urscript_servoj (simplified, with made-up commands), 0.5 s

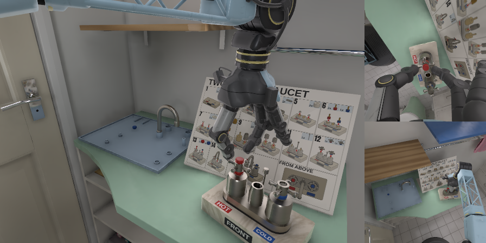R joints 21 16 -1 79 3 84 3, 663 -231 1000, 2 5 -100, 90 -43 0, 30, tips 0 -28 175, 30 123 159, 0 25 178, -30 113 166. Torso joints 171. Camera 249 -393 1250, 72 56 -40, 61 -79 -1
servoj([0.3750, 0.2833, -0.0175, 1.3852, 0.0566, 1.4688, 0.0448])
rq_move(204)
set_thumb([0.000, -0.028, 0.175])
set_index([0.030, 0.123, 0.159])
set_middle([0.000, 0.025, 0.178])
set_ring([-0.030, 0.113, 0.166])
set_torso([0.171])

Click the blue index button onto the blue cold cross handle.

servoj([0.2621, 0.1855, 0.0328, 1.5050, 0.0362, 1.3309, 0.1596])
rq_move(206)
set_thumb([0.000, -0.027, 0.176])
set_index([0.030, 0.124, 0.157])
set_ring([-0.030, 0.120, 0.161])
